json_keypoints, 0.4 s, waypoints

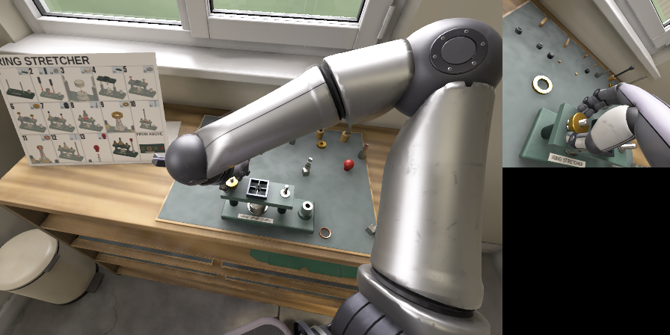R 419 -90 925, 0 0 -100, 63 -78 0, 31, tips 12 18 105, 20 62 106, 6 61 105, -8 34 55. Base. Head -20 51. Camera 122 -27 1348, 59 -21 -78, -34 -94 0
{"arm": {"points": [419.3, -89.5, 1044.8, 403.0, -69.8, 924.8, 434.9, -109.5, 924.8], "thumb": [12.5, 17.8, 104.6], "index": [19.5, 61.6, 105.6], "middle": [5.6, 61.1, 105.2], "ring": [-8.2, 33.5, 55.2]}, "base": [0.0, 0.0, 0.000], "head": [-0.351, 0.895]}

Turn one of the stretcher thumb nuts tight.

{"arm": {"points": [418.2, -88.9, 1044.8, 392.8, -93.5, 924.9, 442.7, -84.8, 924.7], "thumb": [12.3, 17.9, 104.6], "index": [19.5, 61.5, 105.6], "middle": [5.1, 60.8, 105.2], "ring": [-8.2, 33.3, 55.3]}, "base": [-0.1, 0.0, 0.000]}
